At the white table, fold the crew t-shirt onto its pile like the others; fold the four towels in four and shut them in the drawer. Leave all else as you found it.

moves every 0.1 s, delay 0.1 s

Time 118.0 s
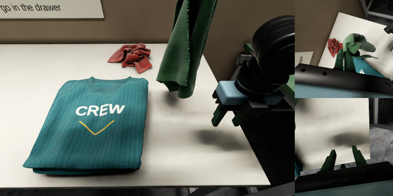C549 R552587302500600500600500501046e622537274 L520510337512578562523558422005e447500284 E500548

hold
hold
hold
hold
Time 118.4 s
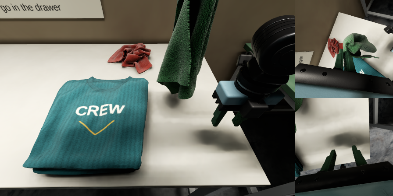C549 R552587302500600500600500501046e622537274 L520510337512578562523558422005e447500284 E500548

hold
hold
hold
hold
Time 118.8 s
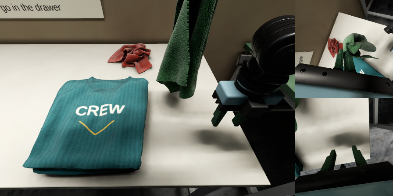C549 R552587302500600500600500501046e622537274 L520510337512578562523558422005e447500284 E500548

hold
hold
hold
hold
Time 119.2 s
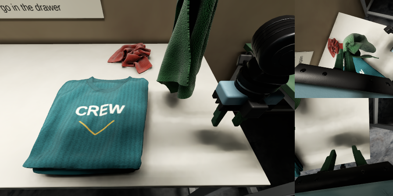C549 R552587302500600500600500501046e622537274 L520510337512578562523558422005e447500284 E500548

hold
hold
hold
hold
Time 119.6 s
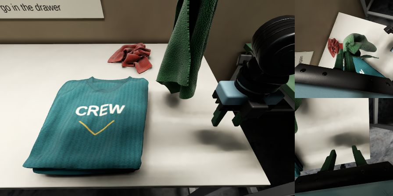C549 R552587302500600500600500501046e622537274 L520510337512578562523558422005e447500284 E500548

hold
hold
hold
hold
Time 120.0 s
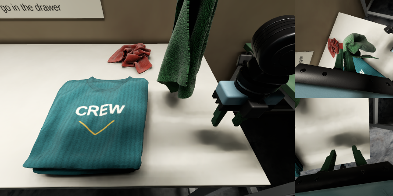C549 R552587302500600500600500501046e622537274 L520510337512578562523558422005e447500284 E500548

hold
hold
hold
hold
R499498501502497502500
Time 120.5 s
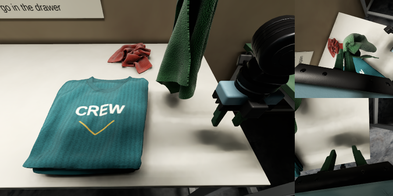C549 R552587302500600500600500501046e622537274 L520510337512578562523558422005e447500284 E500548

R498496502503495505500
R498495502504494506500
R498494502504493506500
R498493503505492507500
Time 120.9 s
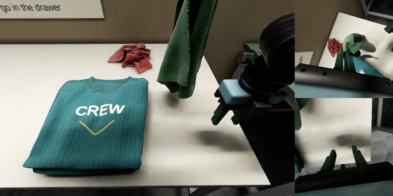C549 R551585303495600504600505507046e624538272 L520510337512578562523558422005e447500284 E500548

R497493503506491508500
R497492503507490508500
R496491504508489509500
R496491504509489509500
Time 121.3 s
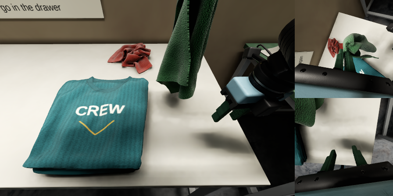C549 R550582304483598511597514521046e628539267 L520510337512578562523558422005e447500284 E500548

R497491504509489509500
R497490504510489509500
R496490504511489509500
R496491504511489509500e510502483
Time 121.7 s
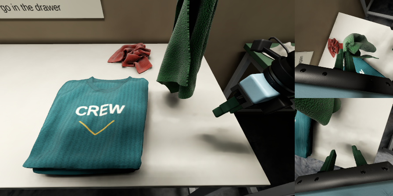C549 R548578306467592520589523540046e633541260 L520510337512578562523558422005e447500284 E500548

R496490504511490508503
R496489504512490508500
R497490504513490508500 L500499500
R497491504513491508500
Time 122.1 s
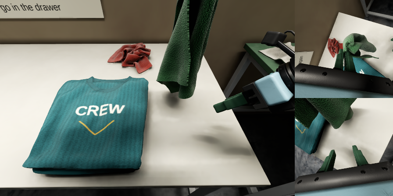C549 R547574308453583529578524558049e637543253 L520509337512578562523558422005e447500284 E500548

R496491504513491507500
R496490505513491507500
R497491504513492507500
R497491504513493506500
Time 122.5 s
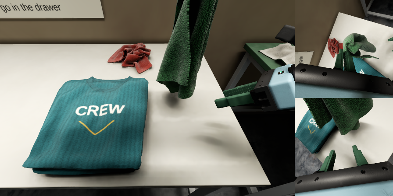C549 R545569310440571536566519572049e640545247 L520509337512578562523558422005e447500284 E500548

R497491503513494505500
R497492503512494505500
R497493503511495505500
R497494503509496504500
